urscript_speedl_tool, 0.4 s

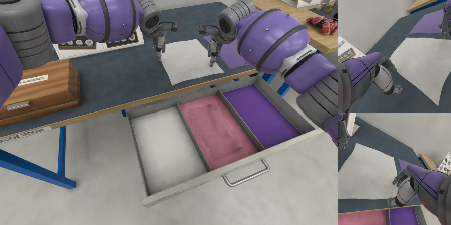R 170 372 534, 0 100 0, 12 0 99, 45, tips 15 17 125, 21 76 125, 4 77 125, -13 77 122. L -35 369 559, 0 100 0, -12 0 -99, 44, tips 15 -17 124, 21 -77 125, 4 -76 125, -12 -77 122. Base. Head 6 54. Camera 1278, 0 81 58, 100 0 0

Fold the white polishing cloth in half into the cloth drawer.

speedl(in_tool([0.000, 0.000, 0.000, 0.00, 0.00, 0.00]), a=5) # right
rq_move(137) # right
set_thumb([0.000, 0.000, 0.000]) # right
set_index([0.000, 0.000, 0.000]) # right
set_middle([0.000, 0.000, 0.000]) # right
set_ring([0.000, 0.000, 0.000]) # right
speedl(in_tool([0.000, 0.000, 0.000, 0.00, 0.00, 0.00]), a=5) # left
rq_move(137) # left
set_thumb([0.000, 0.000, 0.000]) # left
set_index([0.000, 0.000, 0.000]) # left
set_middle([0.000, 0.000, 0.000]) # left
set_ring([0.000, 0.000, 0.000]) # left
set_base([0.055, -0.157, 0.203])
set_head([0.00, 0.00])
